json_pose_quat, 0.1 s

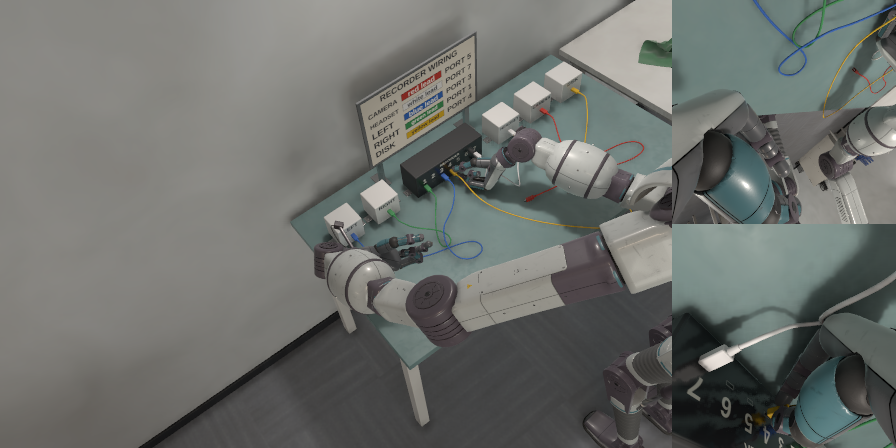R 771 101 45, 82 54 -17, -30 16 -94, 0, tips 20 48 153, 24 71 155, 9 56 79. L 537 425 216, -49 -77 41, 18 37 91, 11, tips 21 -36 153, 23 -80 155, 9 -54 93. Base. Camera -248 924 1560, 58 -21 -79, -55 -81 -19
{"right": {"position": [0.771, 0.101, 0.045], "rotation": [0.606, -0.609, 0.463, -0.216], "gripper": 0.000, "thumb": [0.020, 0.048, 0.153], "index": [0.024, 0.071, 0.155], "middle": [0.009, 0.056, 0.079]}, "left": {"position": [0.537, 0.425, 0.216], "rotation": [0.812, 0.517, -0.164, -0.216], "gripper": 0.011, "thumb": [0.021, -0.036, 0.153], "index": [0.023, -0.080, 0.155], "middle": [0.009, -0.054, 0.093]}, "base": [0.000, 0.000, 0.000]}

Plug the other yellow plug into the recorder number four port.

{"right": {"position": [0.775, 0.101, 0.044], "rotation": [0.613, -0.603, 0.465, -0.211], "thumb": [0.024, 0.065, 0.147], "index": [0.028, 0.050, 0.147], "middle": [0.009, 0.056, 0.078]}, "left": {"position": [0.537, 0.425, 0.215], "rotation": [0.812, 0.517, -0.163, -0.217], "middle": [0.009, -0.054, 0.092]}}
